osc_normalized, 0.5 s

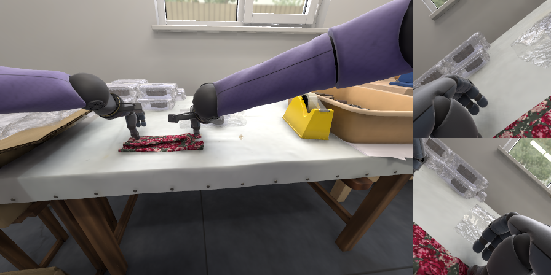R 724 -19 782, 36 5 -93, 93 1 36, 18, tips 17 24 105, 26 57 106, 7 57 106. L 733 168 784, 24 -8 -97, -97 -3 -24, 49, tips 17 -8 106, 26 -73 106, 7 -73 106. Head -6 27. Camera 263 -9 990, 88 -9 -46, -10 -100 0

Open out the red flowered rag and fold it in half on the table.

[-0.010, -0.015, 0.002, 0.000, 0.000, 0.000, 0.53, 0.000, 0.000, 0.000, 0.000, 0.000, 0.000, 0.000, 0.000, 0.000, 0.031, 0.041, 0.003, 0.000, 0.000, 0.000, -0.23, 0.000, 0.000, 0.000, 0.000, 0.000, 0.000, 0.000, 0.000, 0.000, 0.000, 0.000]
